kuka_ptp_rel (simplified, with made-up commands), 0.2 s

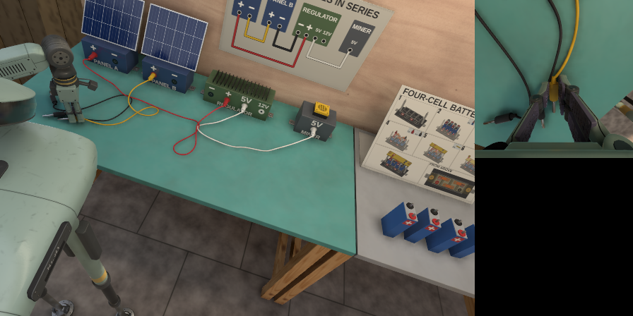R joints -80 110 62 125 57 99 16, 547 60 984, -1 0 -100, -93 -37 0, 16. Torso joints 594. Base. Camera -163 -396 1761, 64 -12 -76, 7 -98 21

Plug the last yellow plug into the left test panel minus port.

PTP_REL {A1 1.20, A2 0.58, A3 -1.21, A4 -2.56, A5 -0.82, A6 1.87, A7 2.80}
GRIP(0.3)
